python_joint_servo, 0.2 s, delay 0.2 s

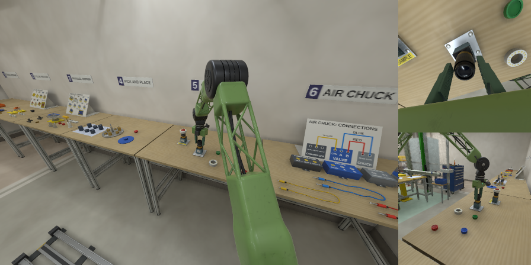R joints -8 38 92 0 50 45, 893 121 88, 0 0 -100, -60 -80 0, 52. Torso joints 529. Base. Camera 31 188 639, 88 -6 -46, -7 -100 0
arm.servo_j([-0.145, 0.656, 1.607, -0.002, 0.876, 0.786])
arm.gripper.move(0.052)
torso.move(0.529)
base.move(0.000, 0.000, 0.000)

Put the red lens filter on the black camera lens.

arm.servo_j([-0.144, 0.631, 1.580, -0.002, 0.930, 0.674])
arm.gripper.move(0.049)
